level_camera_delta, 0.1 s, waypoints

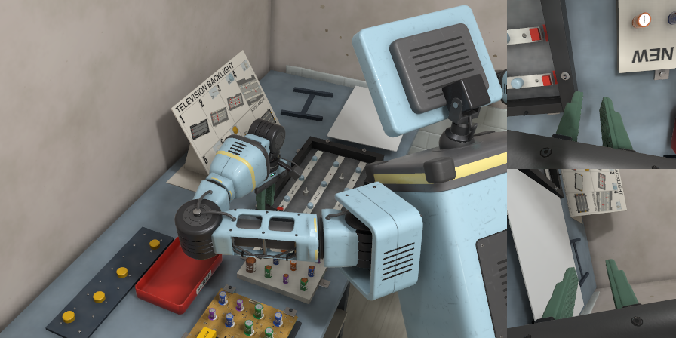R 569 860 1636, -98 15 9, -15 -99 5, 36. L 37 937 1143, 1 100 1, -70 1 -72, 23. Base. Camera 1025, 0 59 81, 100 -1 0

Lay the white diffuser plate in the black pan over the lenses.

R499500500500501501500 L457491435499500500500 B500500500
